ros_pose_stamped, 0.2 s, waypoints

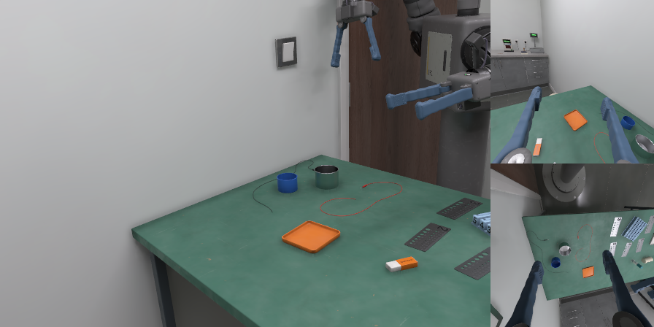R 397 110 351, 4 28 -96, -72 68 17, 124. L 395 545 309, 98 11 -19, 10 -99 -7, 124. Camera 716 1444 535, 2 -94 -34, -100 0 -8
right_pose: {position: {x: 0.3974, y: 0.1103, z: 0.3506}, orientation: {x: -0.382, y: 0.913, z: 0.121, w: 0.070}}
right_gripper: {position: 0.1240}
left_pose: {position: {x: 0.3950, y: 0.5447, z: 0.3092}, orientation: {x: -0.770, y: -0.018, z: -0.635, w: 0.060}}
left_gripper: {position: 0.1240}

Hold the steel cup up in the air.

right_pose: {position: {x: 0.3787, y: 0.1648, z: 0.3269}, orientation: {x: -0.421, y: 0.878, z: 0.192, w: 0.121}}
left_pose: {position: {x: 0.3950, y: 0.5447, z: 0.3091}, orientation: {x: -0.770, y: -0.018, z: -0.635, w: 0.060}}
